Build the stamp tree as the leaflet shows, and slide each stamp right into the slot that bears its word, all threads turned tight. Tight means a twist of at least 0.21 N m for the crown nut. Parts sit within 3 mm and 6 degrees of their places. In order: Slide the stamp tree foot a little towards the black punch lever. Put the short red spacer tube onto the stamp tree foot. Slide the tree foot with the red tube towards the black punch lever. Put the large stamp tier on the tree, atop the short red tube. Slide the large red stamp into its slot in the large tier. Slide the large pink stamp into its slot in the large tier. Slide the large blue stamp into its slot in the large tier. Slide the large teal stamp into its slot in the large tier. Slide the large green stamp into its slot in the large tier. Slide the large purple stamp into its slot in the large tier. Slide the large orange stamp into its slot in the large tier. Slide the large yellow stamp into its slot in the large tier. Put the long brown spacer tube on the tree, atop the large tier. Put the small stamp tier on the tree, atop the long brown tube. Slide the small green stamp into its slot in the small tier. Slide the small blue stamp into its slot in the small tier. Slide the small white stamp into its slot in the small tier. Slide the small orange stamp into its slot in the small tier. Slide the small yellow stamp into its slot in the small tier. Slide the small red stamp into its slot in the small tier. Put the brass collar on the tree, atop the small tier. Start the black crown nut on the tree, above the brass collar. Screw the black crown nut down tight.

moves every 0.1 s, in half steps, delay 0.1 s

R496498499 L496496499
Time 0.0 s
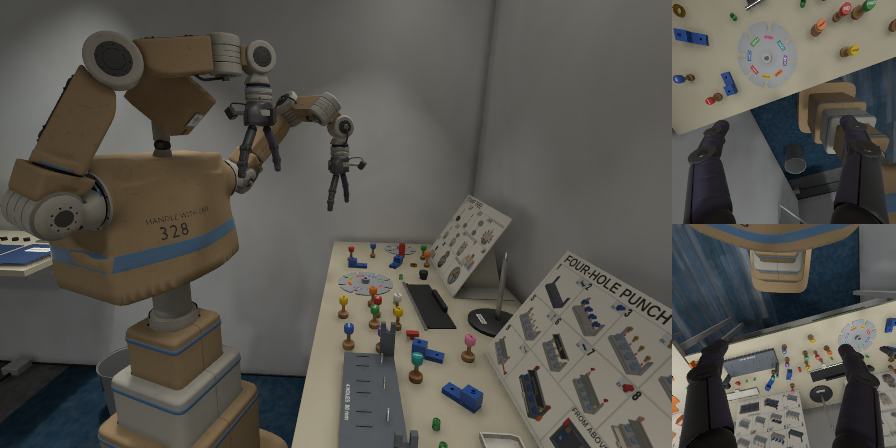C515 R455522458500600500536500593126t500426646i500574647e397471423 L501556530500600500464500407126t500575646i500426647e458482565

R496494499 L496494499
R496484499e504490501 L497484500e491478492
R496472499e503476503 L499472499e485456486
R497462497e503464503 L497458497e485446486
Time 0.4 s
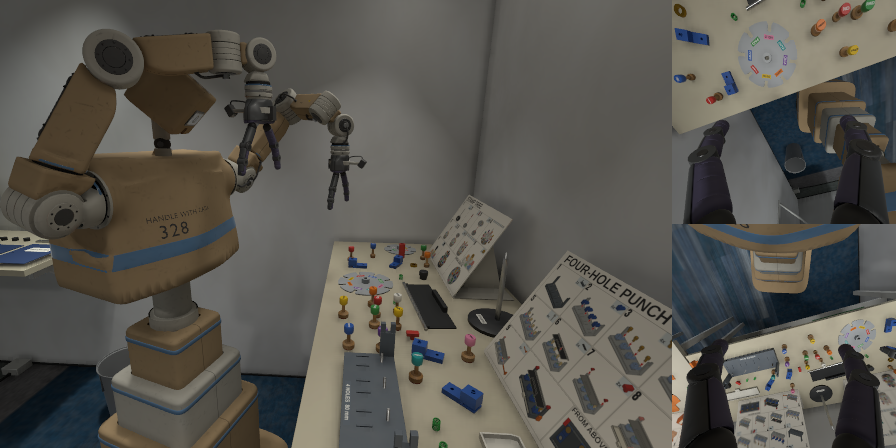C515 R455520458500600500536500593126t500426646i500574647e397471423 L501554531500600500464500407126t500575646i500426647e457481564

R496452499e504460504 L496448499e487442488
R496442499e504460504 L496440499e488444489
R496446499e504460504 L497446500e495452493
R497454497e504462501 L499454499e503458497
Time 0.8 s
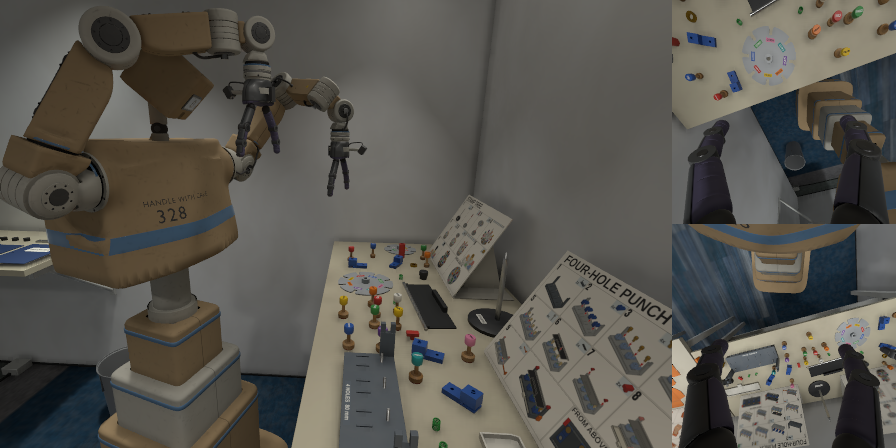C515 R455509458500600500536500593126t500426646i500574647e397462424 L501543531500600500464500407126t500575646i500426647e454468562

R499458499e504462501 L499458499e504460498
R499456499e503460503 L497456497e503458500
R496452499e503458503 L496452499e501456499
R496452499e503458503 L496450499e501456499
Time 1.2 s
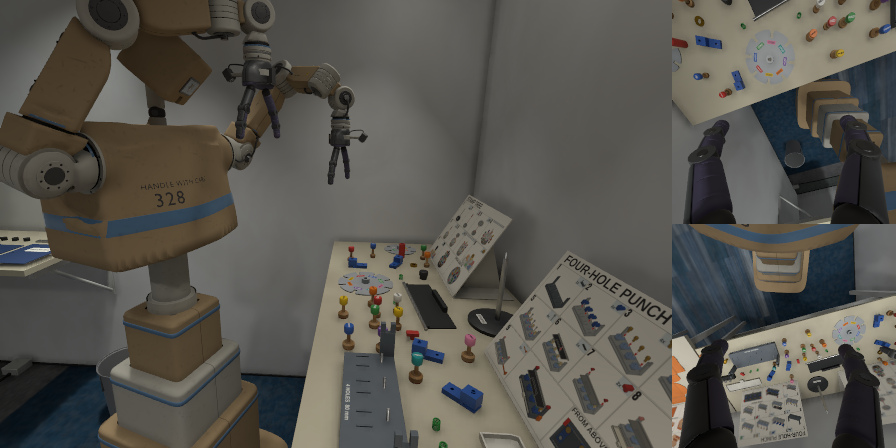C515 R455500458500600500536500593126t500426646i500574647e397453424 L501534530500600500464500407126t500575646i500426647e454459561

R496456499e504460501 L496454499e504458498
R497456497e504460501 L497454497e504458498
R497454497e504460501 L497454497e504458498
R496456499e504460501 L497454497e504458498
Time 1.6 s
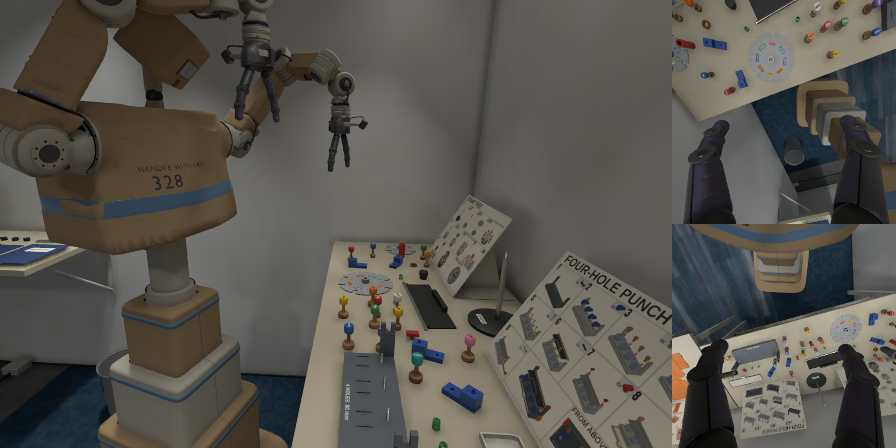C515 R455490458500600500536500593126t500426646i500574647e397441424 L501523530500600500464500407126t500575646i500426647e454447561

R496458499e504460501 L496456499e503460500
R497456497e503458503 L497456500e503460500
R497464497e501458501 L497464500e507462501
R496476499e503468500 L497474497e507472501
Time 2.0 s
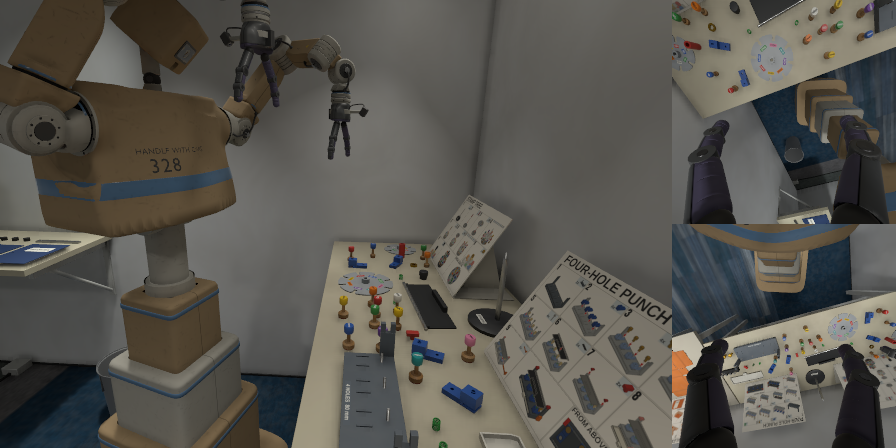C515 R455481458500600500536500593126t500426646i500574647e397432424 L501515531500600500464500407126t500575646i500426647e454439562

R496488499
hold
hold
hold
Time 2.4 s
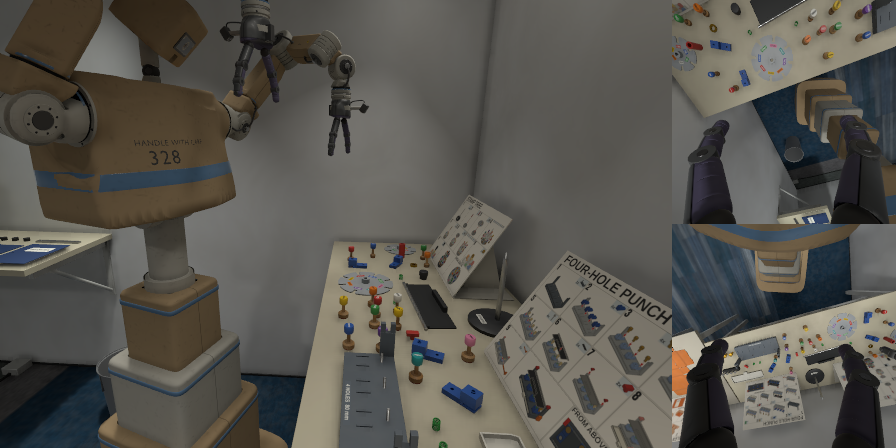C515 R455480458500600500536500593126t500426646i500574647e397430424 L501514530500600500464500407126t500575646i500426647e454437562

hold
R494512480501496499500t500512500i500488500
R491532459501492499500
R487554437500486500500t500511499i500489499
R484568423500482500500t500507499i500490499
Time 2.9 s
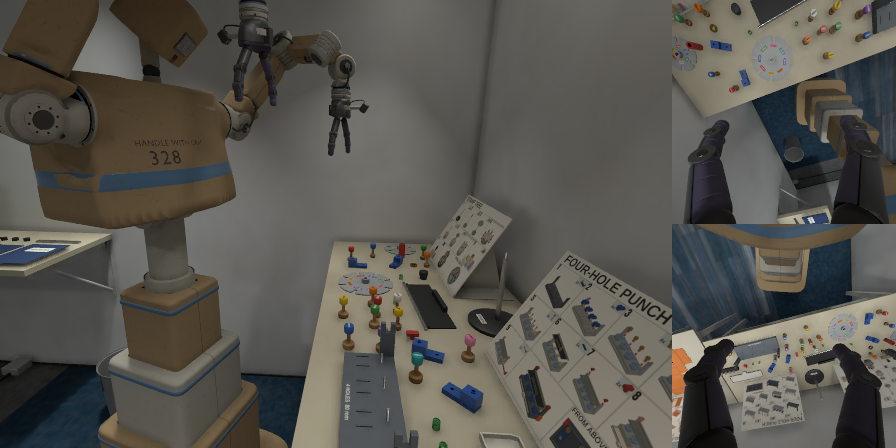C515 R455484454500600500533500594113t500435647i500564647e394429421 L501514531500600500464500407126t500575646i500426647e454437562

R482578413500480500500t500506500i500489500e481486458
R481582409500478500500t500506500i500488500e494490448 L497496500
R482582407499478499500t500506500i500488500e505496442
R483582409499478499500t500507500i500488500e516504436
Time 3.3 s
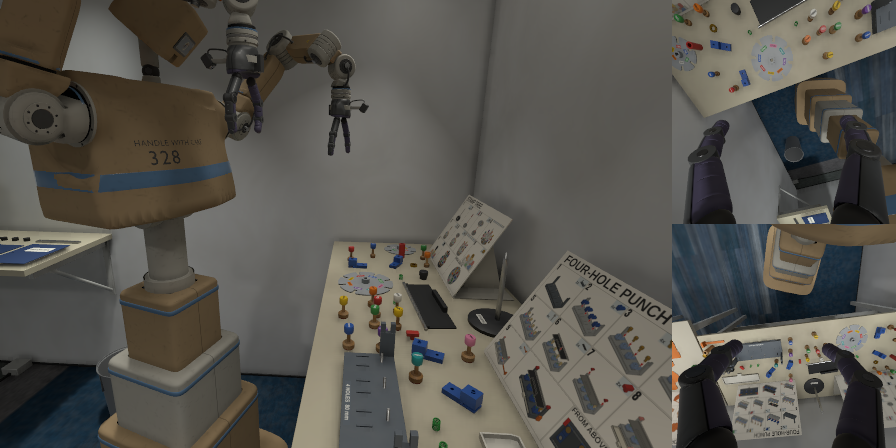C515 R452500437499600501519499598092t500444646i500552647e390426412 L501514530500600500464500407126t500575646i500426647e454437562

R483584406499478499500t500507500i500488500e525512425
R483584406499478499500t500508500i500488500e532522415
R483582409497478497500t500508500i500488500e534532409
R482584407496478499500t500508500i500495500e538544402
